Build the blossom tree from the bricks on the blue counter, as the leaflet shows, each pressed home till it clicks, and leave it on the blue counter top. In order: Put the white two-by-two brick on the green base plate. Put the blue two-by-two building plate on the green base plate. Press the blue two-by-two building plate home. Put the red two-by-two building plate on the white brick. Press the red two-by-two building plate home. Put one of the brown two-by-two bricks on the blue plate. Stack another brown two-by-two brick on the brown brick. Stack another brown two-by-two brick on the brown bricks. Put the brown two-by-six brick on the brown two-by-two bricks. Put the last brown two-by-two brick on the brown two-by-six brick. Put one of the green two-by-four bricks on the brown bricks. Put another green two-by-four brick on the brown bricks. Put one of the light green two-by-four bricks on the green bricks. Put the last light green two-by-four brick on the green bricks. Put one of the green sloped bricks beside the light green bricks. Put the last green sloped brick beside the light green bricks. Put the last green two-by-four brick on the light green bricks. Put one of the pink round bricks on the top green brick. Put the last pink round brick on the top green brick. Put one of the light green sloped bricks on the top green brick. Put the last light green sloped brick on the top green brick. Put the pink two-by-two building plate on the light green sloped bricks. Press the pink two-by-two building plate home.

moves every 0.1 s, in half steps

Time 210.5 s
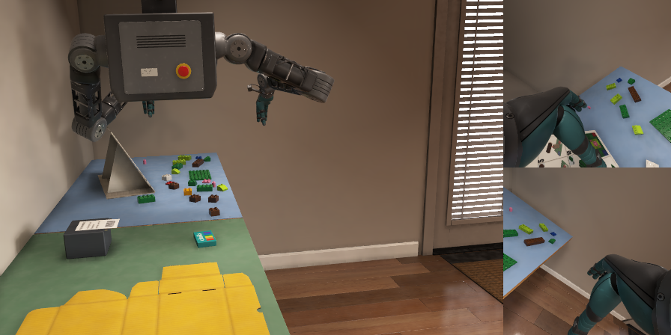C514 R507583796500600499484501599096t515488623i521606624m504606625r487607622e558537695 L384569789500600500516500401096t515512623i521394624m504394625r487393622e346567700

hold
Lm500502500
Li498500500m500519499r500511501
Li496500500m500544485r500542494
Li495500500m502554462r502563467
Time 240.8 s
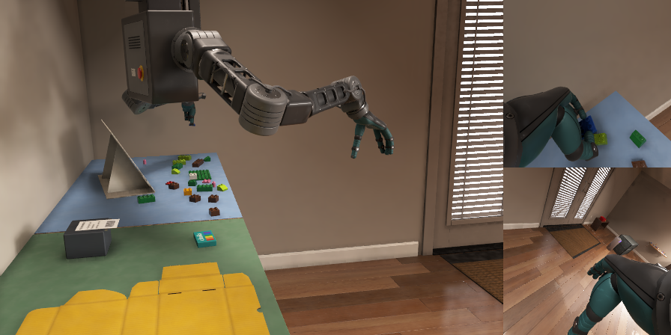C514 R588583613499600500589501546096t515488623i521606624m504606625r487607622e507537535 L419596865499600500512500401016t517475607i517433609m506455563r490456555e377550763

B482444499
B480438499
B478435499
B479435500
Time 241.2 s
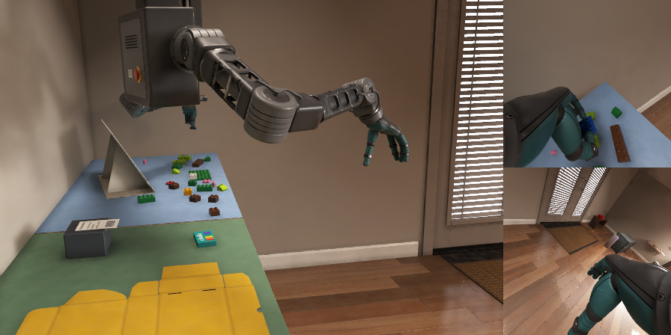C514 R592583586499600500589501546096t515488623i521606624m504606625r487607622e511537510 L423596838499600499512500401016t517475607i517433609m506455563r490456555e381551738

B480437500
B481442500
B483449499
B487459499
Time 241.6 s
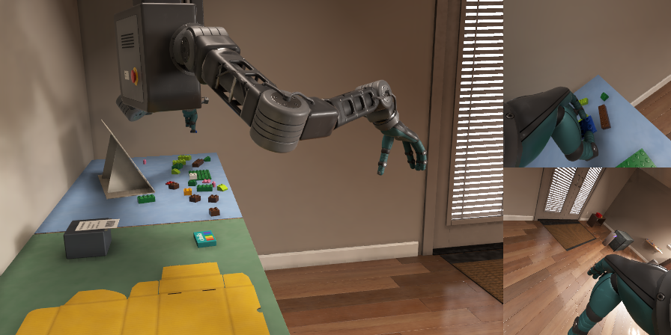C514 R596583562499600500589501546096t515488623i521606624m504606625r487607622e515537485 L427596814499600499512500401016t517475607i517433609m506455563r490456555e385551713

B491470500
B494483500
hold
hold
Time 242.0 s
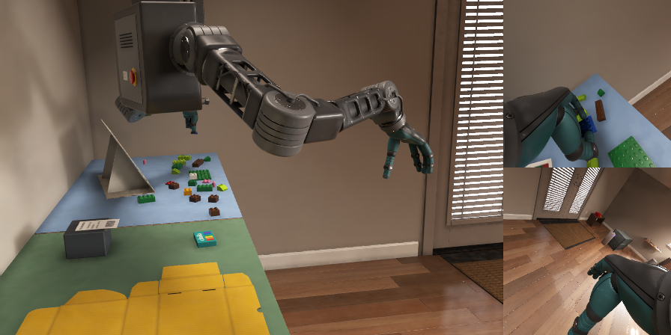C514 R597583556499600500589501546096t515488623i521606624m504606625r487607622e516537476 L428596808499600500512500401016t517475607i517433609m506455563r490456555e386551705

hold
hold
hold
hold
hold
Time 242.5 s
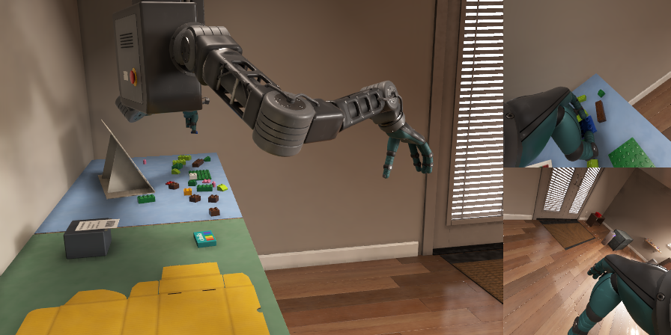C514 R597583556499600500589501546096t515488623i521606624m504606625r487607622e516537476 L429596809499600500512500401016t517475607i517433609m506455563r490456555e386551705

L493526492501500497500
L488556484501498495500
L481598476503496489500
L480622475504496484500
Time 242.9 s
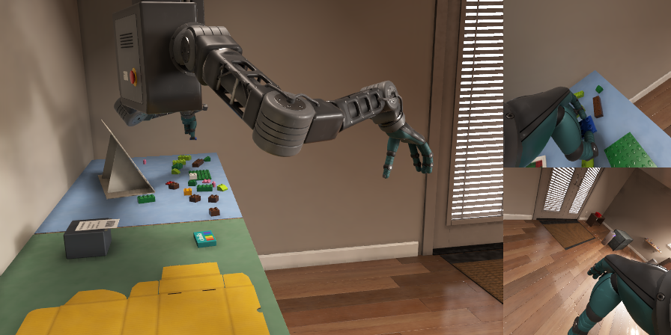C514 R597583556499600500589501546096t515488623i521606624m504606625r487607622e516537476 L427606806503600501513500401016t517475607i517433609m506455563r490456555e386555701

L483632480504496484500
L489622486503496486500
L497590495
L499560498502498496500
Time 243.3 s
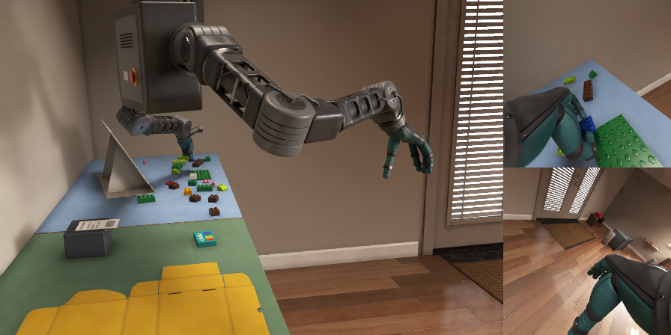C514 R597583556499600500589501546096t515488623i521606624m504606625r487607622e516537476 L424630803512599502515500401016t517475607i517433609m506455563r490456555e390562695

L501530502
hold
hold
hold
